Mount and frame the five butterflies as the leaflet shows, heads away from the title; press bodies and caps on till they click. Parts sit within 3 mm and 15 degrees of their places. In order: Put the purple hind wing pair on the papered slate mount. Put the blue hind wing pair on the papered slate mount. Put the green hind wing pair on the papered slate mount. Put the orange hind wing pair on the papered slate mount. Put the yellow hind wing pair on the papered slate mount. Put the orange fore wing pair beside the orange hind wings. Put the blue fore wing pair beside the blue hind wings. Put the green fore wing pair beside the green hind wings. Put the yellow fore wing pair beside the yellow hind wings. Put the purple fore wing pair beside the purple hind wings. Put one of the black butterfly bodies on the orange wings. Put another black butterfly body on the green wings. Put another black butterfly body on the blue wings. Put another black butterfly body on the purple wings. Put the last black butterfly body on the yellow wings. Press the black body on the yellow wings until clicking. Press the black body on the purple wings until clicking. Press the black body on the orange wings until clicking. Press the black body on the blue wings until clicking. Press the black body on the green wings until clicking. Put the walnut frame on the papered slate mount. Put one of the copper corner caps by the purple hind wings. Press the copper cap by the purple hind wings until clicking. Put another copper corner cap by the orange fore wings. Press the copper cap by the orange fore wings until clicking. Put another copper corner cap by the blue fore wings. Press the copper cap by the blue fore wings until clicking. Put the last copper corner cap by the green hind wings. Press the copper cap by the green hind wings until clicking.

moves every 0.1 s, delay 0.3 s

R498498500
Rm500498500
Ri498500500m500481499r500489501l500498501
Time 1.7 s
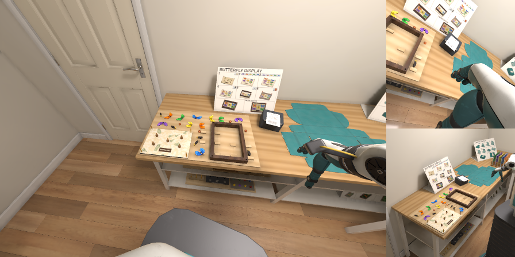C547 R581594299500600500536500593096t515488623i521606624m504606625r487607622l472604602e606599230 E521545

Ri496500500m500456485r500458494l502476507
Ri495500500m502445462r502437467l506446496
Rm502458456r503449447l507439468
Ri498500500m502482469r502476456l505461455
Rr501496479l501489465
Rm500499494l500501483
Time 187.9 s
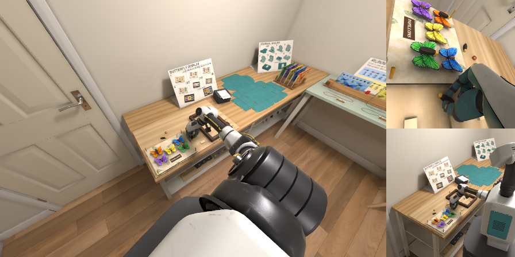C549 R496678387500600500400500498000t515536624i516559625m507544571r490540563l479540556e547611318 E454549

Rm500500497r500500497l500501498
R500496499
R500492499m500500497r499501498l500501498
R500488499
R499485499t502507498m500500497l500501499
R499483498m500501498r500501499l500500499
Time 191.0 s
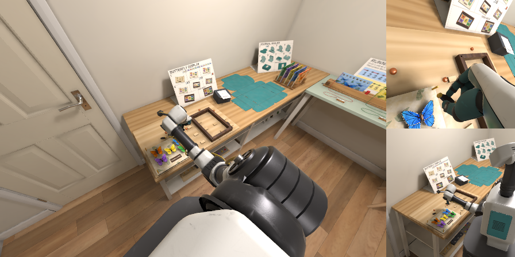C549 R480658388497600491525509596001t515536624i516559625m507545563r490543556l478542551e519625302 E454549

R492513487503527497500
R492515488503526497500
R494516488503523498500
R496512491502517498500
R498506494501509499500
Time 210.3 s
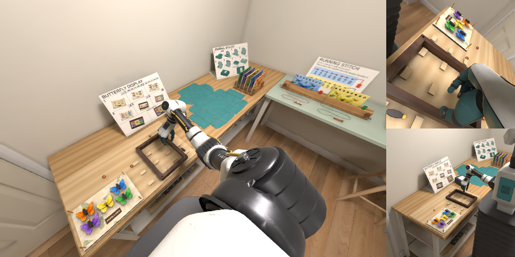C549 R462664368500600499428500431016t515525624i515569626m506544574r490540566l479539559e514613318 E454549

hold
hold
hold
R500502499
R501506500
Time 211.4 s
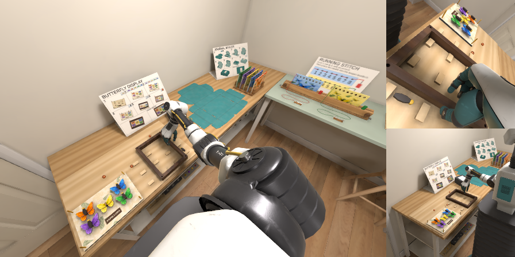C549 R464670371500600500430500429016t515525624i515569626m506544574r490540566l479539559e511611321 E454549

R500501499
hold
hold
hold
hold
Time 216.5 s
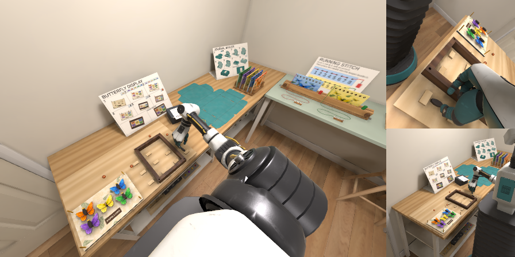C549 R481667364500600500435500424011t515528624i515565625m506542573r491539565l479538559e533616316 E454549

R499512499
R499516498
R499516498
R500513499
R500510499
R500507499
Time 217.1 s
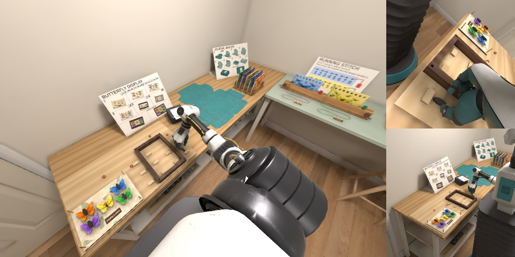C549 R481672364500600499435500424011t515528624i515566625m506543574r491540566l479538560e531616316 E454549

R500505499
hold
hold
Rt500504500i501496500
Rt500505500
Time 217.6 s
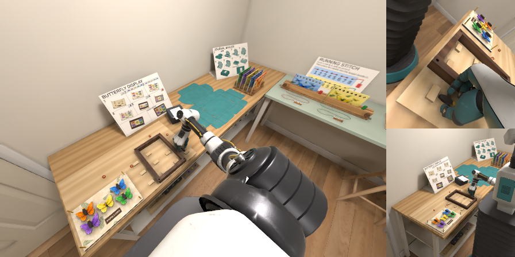C549 R481678364500600500435500424011t515528624i515565625m506543574r491540566l479538560e529617315 E454549

Ri501495500
Rt500504500i500494500
Rt500504500i500494500
Rt500504500i501493499
Rt500504500i501491499
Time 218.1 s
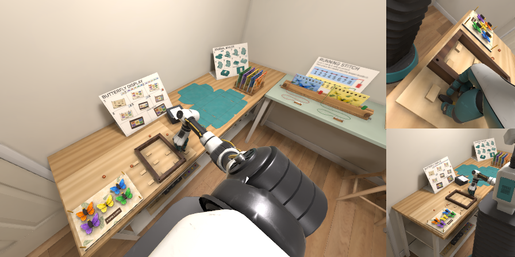C549 R481678364500600500435500424005t515533624i516563626m506543574r491540566l479538560e529617315 E454549

Rt500501500i501495499
Rt500505498i501492497m500500499r499500499l500501499
Rt501509497i502489496m500500497r500500497l501500497
Rl501501497
Rm500500497r500500497
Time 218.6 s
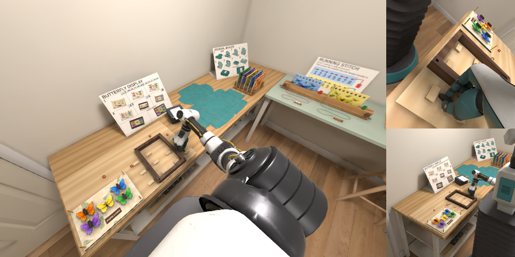C549 R481678364500600500435500424001t515535625i516559627m506543574r491540566l479539560e529617316 E454549

Rt501509497m500500497r500500497l501500497
Rm500500497l500500498
Ri501490497m500500497r500500497l500500498
Rm500500497r500500497l500500498
R500498499
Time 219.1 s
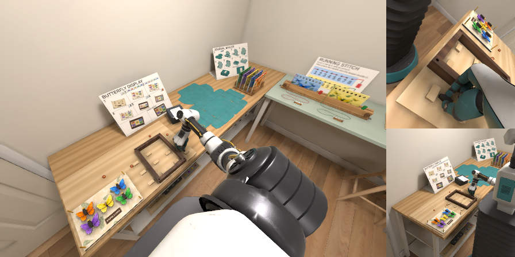C549 R481678364500600500435500424000t515536624i516558626m506544570r490540561l479539555e529617315 E454549

R500496499m500500497r499501498l500501498
R500492499
R500487499m500500497
R500482498m500501498r500501499l500501499
R500480498
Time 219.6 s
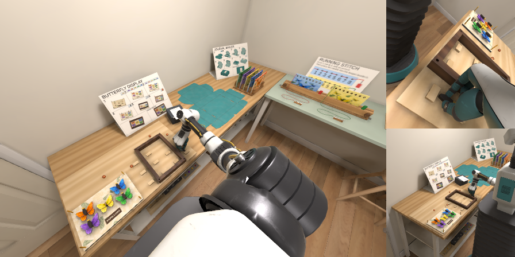C549 R481677364500600500435500424000t515536624i516558626m506544566r490540558l479540552e529617315 E454549

R499477499
R500473499r500502499l500501499
R500475499
R500486499
hold
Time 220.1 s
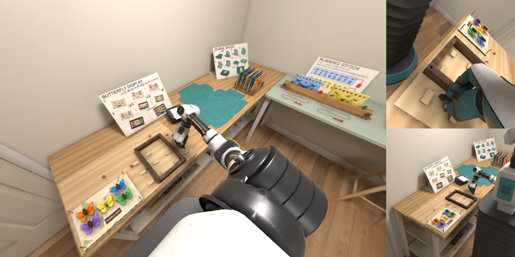C549 R481668364500600500435500424001t515536624i516558626m506545563r490541557l478541551e533616316 E454549

hold
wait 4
R499498500
hold
hold
hold
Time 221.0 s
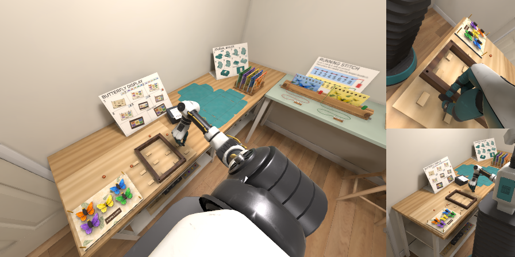C549 R481663364500600500435500424001t515536624i516558626m506545563r490543556l478542551e535615317 E454549

B500502503
B502510514
B504522529
R496498497 B506534545
B508543557
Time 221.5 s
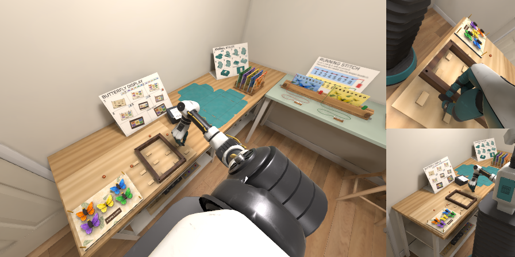C549 R481663364500600500435500424001t515536624i516558626m506545563r490543556l478542551e534615317 E454549

B508550566
B508553570
B508553570
B508548565
B507541557
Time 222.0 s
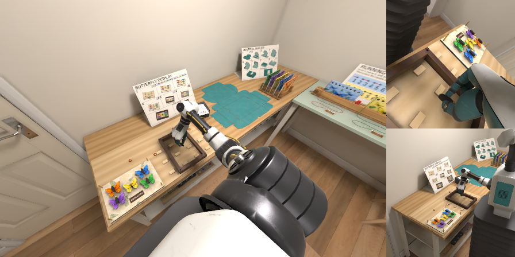C549 R480663363500600500435500424001t515536624i516558626m506545563r490543556l478542551e534615316 E454549

B505533545
B503522530
B502510513
hold
R502500501500500501500
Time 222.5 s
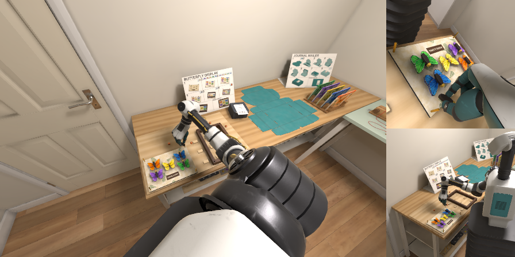C549 R482663365500600500435500424001t515536624i516558626m506545563r490543556l478542551e536615318 E454549

R500499500t502509497
hold
hold
hold
hold
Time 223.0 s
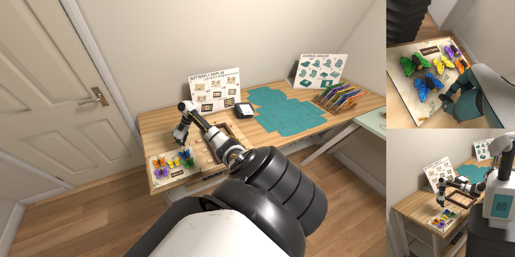C549 R481664364500600500435499424001t515536624i516558626m506545563r490543556l478542551e534615317 E454549

hold
hold
hold
R495496491500504499500
R490494482500510499500
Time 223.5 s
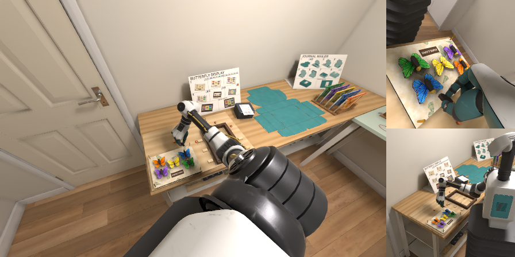C549 R481663364500600500435500424001t516536624i516558626m506545563r490543556l478542551e535615317 E454549

R486492470500516498500
R484492462500521498500
R484499457499524499500
R486508456498525501500
R489516466499521502500
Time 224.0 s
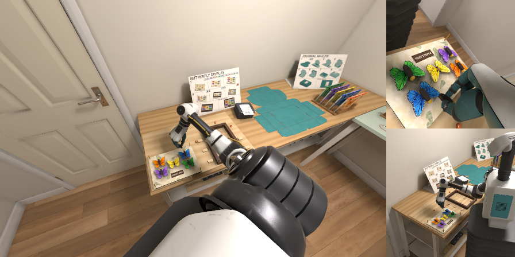C549 R478662358502600500426501433001t516536624i516558626m506545563r490543556l478542551e539617313 E454549

R492519478500515502500
R496513490
R498504497501502501500
hold
R499499500500500500500
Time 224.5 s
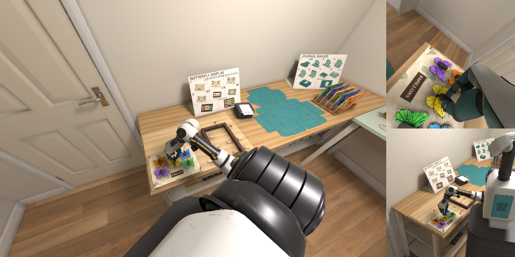C549 R471667341501600498406500465001t516536624i516558626m506545563r490543556l478542551e547625296 E454549

hold
hold
hold
hold
R499499499
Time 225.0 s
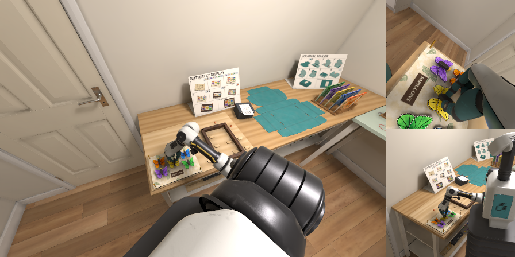C549 R471668340500600498406499467001t516536624i516558626m506545563r490543556l478542551e547625294 E454549

hold
hold
hold
R497500499501497501500
R495501499501494501500
R495501499
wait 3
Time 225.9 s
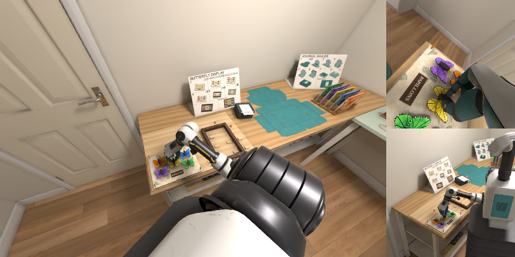C549 R470669340499600499407499462001t516536624i516558626m506545563r490543556l478542551e546626294 E454549

hold
hold
R500499500
Rt500509497
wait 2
R500499499
R500500499501500501500
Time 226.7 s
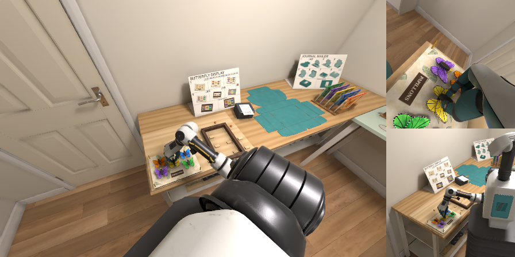C549 R470669340499600499408499462001t516536624i516558626m506545563r490543556l478542551e545626294 E454549

R500501499
R500501499
R499502499
R499502499
R499501499
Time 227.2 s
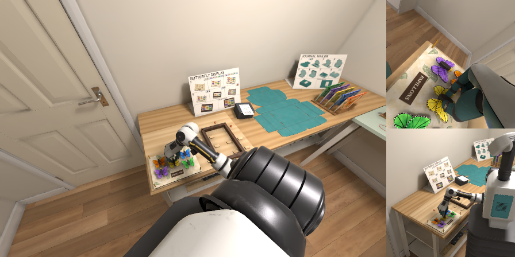C549 R470670340498600500408498462001t515536624i516558626m506545563r490543556l478542551e546626294 E454549

hold
hold
hold
Rt501504499i501495499
Rt500499500i500499500
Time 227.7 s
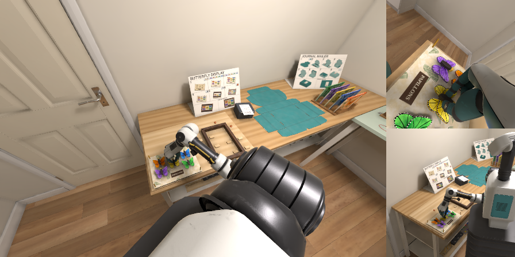C549 R470671340498600500408498462001t515536624i516558626m506545563r490543556l478542551e545626294 E454549

Rt500498500i500502500
Rt500496500i500504499
Rt500491500i499510499m500500502r500499502l500499501
Rt500493500i499508499m500501504r500497503l501497503
Ri499505500m500500505r500498506l500499504
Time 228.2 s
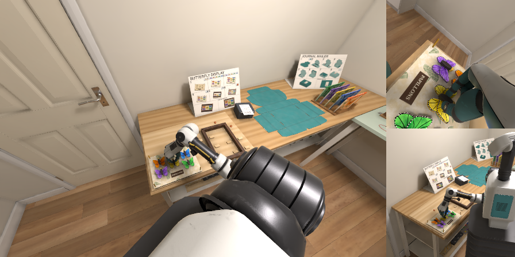C549 R470671340498600500408498462003t515534624i516560626m506545563r490543556l478542551e545626294 E454549

Rm500497506r500499504l501498504
Ri500499500m500497505l501499506
Rm500500505r500500502
Rr500500502l500500503
Rm500500502r500500502
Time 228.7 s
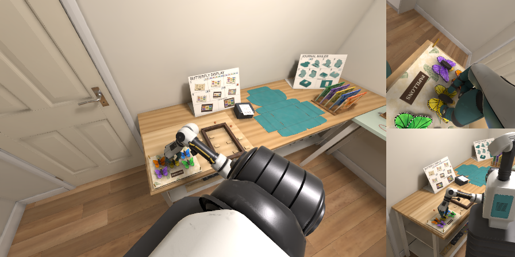C549 R470671340498600500408498462014t515527624i515568626m506543569r490541561l478539555e545626294 E454549

Rm500500502r500500502
Rt500496500i500504500r500500502
R499496499r500500502
R499493499
R500489499
R500487499
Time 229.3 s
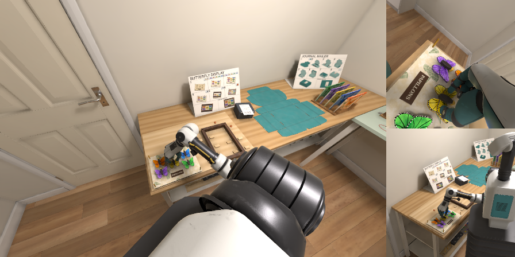C549 R470671340498600500408498462017t515525624i515569625m506543574r490540565l478539559e545626294 E454549

R500490499
R499495500
hold
hold
hold
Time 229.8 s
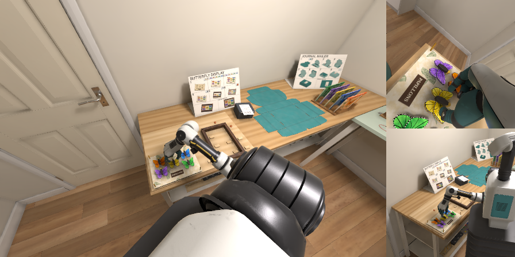C549 R470666340498600500408498462020t515523624i515571625m506543575r490540566l478539559e547625295 E454549

Rt500499501i500502501
Rt499491502i499510502
Rt499480502i499522501
Rt500472499i500527498
Rt501474497i501523496
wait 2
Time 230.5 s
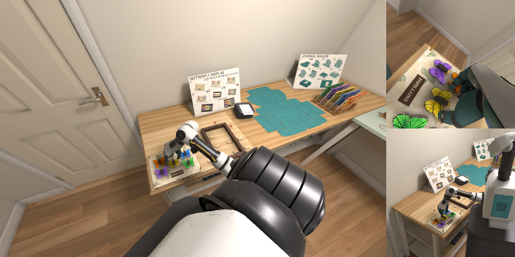C549 R470666340498600500408498462034t514514626i514582627m506543575r490540566l478539559e547625295 E454549

hold
hold
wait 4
B500502499
B500509496
B501520490
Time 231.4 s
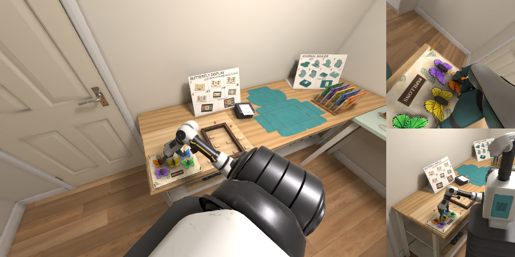C549 R470666340498600500408498462071t515488623i515605623m506543575r490540566l478539559e547625295 E454549

B502533483
B503544477
B504553474
B505560470
B505562468
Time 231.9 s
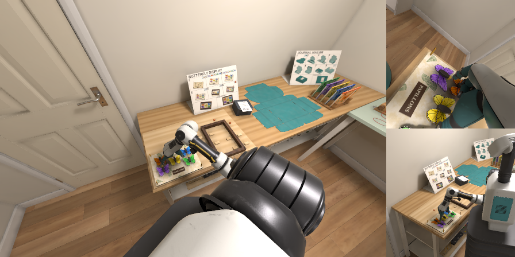C549 R469666339498600500408498462071t515488623i515605623m506543575r490540566l478539559e545626295 E454549

B505561469
B504560470
B504555472
B503546476
B502536482
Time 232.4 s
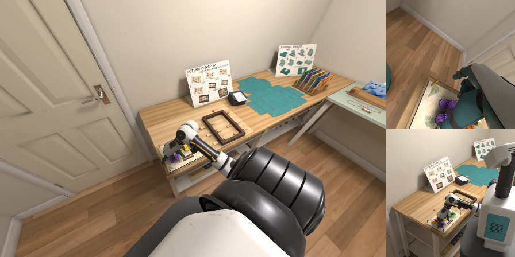C549 R470666340498600500408498462071t515488623i515605623m506543575r490540566l478539559e548625298 E454549

B501524488
B501511494
hold
hold
hold
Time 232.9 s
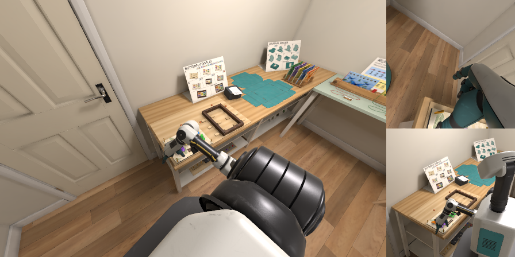C549 R471666341498600500408499462071t515488623i515605623m506543575r490540566l478539559e549625298 E454549

hold
hold
hold
hold
hold
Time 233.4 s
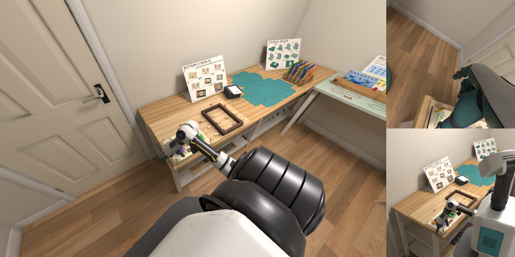C549 R470666340498600500408498462071t515488623i515605623m506543575r490540566l478539559e546625295 E454549

R500499500
hold
hold
hold
hold
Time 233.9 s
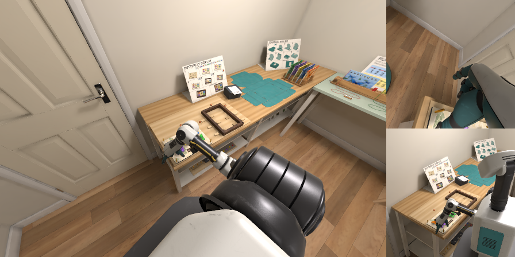C549 R470666340498600500408498462071t515488623i515605623m506543575r490540566l478539559e546625295 E454549

R500499504500505499500t500502500i500497501
R502499511500512499500t500504501i500489502
R504500518500519498500t500509501i500489502
R506500522500524498500t500508501i500492501
R507500525501526499500t500507500i500495500
R508499526501527499500t500505500i500495499
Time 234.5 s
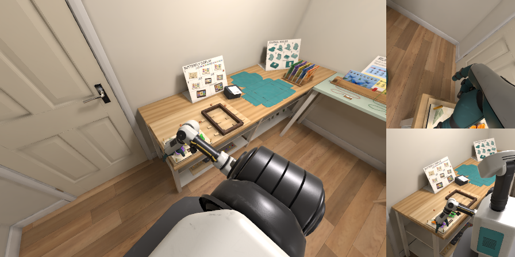C549 R471666343499600500404499473065t515491624i515598625m506543575r490540566l478539559e548625295 E454549

R509499526501527499500t500505500i500496497
R510499527501527499500t500505498i500494492
R511500527501527500500t500506496i500495492
R512500527501527501500t499506493i499496493
R512500527501527501500t499504493i499496492
